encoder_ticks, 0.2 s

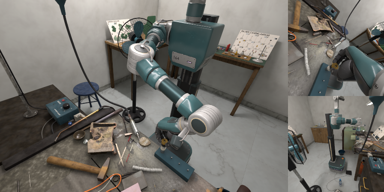R joints 83 -20 -103 63 -91 115 -2, 431 170 901, -2 -2 -100, -8 -100 2, 17, tips 16 30 124, 21 61 125, 4 63 125, -13 58 122, -28 60 109. Torso joints 710. Base. Camera 765 335 1371, -62 -53 -58, -68 74 5
2992,1821,872,2763,1008,3358,2023,17,16,30,124,21,61,125,4,63,125,-13,58,122,-28,60,109,710,0,0,2048

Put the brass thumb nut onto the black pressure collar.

2961,1833,919,2663,1128,3357,2263,2,15,42,121,21,56,124,4,59,123,-13,58,122,-28,60,109,712,0,0,2048
